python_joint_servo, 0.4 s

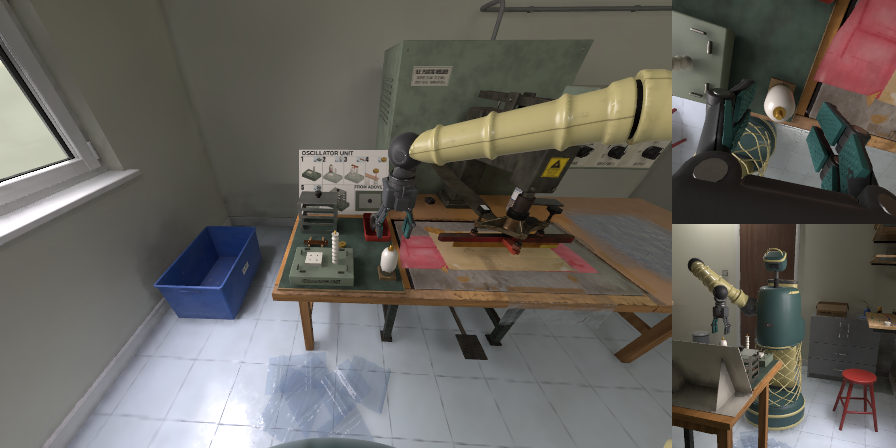R joints 137 34 48 110 -58 -69 55, 685 -136 182, 2 0 -100, 2 -100 0, 68. Torso joints 454. Head 3 34. Camera 138 4 571, 82 4 -57, 5 -100 0
arm.servo_j([2.389, 0.599, 0.839, 1.916, -1.011, -1.207, 0.953])
arm.gripper.move(0.068)
torso.move(0.454)
head.move(0.052, 0.601)

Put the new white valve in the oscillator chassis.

arm.servo_j([2.384, 0.609, 0.828, 1.958, -1.010, -1.198, 0.972])
